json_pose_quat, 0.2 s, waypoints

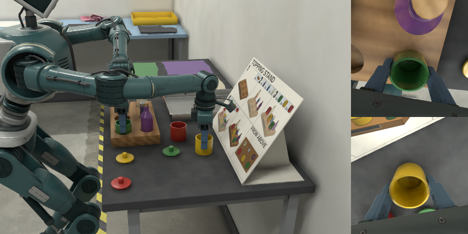R 588 -330 843, 1 2 -100, -21 -98 -2, 57. L 328 -201 858, 0 1 -100, -12 -99 -1, 57. Base. Camera 304 -1444 1448, 15 90 -41, 99 -16 1
{"right": {"position": [0.588, -0.330, 0.843], "rotation": [0.008, -0.994, 0.107, -0.003], "gripper": 0.057}, "left": {"position": [0.328, -0.201, 0.858], "rotation": [0.005, -0.998, 0.059, -0.001], "gripper": 0.057}, "base": [0.000, 0.000, 0.000]}

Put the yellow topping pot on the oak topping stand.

{"right": {"gripper": 0.047}, "left": {"position": [0.328, -0.201, 0.857], "gripper": 0.080}}
